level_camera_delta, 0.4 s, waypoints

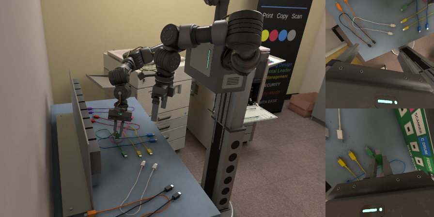R -183 677 1110, -9 96 -28, -99 -13 -11, 17. L 12 440 903, -8 100 3, 29 0 96, 110. Base. Camera 789, 3 43 90, 100 -6 0

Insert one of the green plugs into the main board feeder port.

R495490534510560486483 L500500500 B500500500
